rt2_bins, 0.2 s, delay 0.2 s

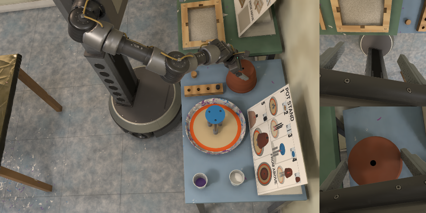R 673 -76 131, 51 16 -85, 29 -96 0, 109. L 361 140 414, 0 0 -100, 0 -100 0, 110. Camera 660 -912 1549, -23 37 -90, 97 21 -16

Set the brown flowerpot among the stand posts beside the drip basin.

0 128 129 128 126 128 128 25 128 128 128 128 128 128 0
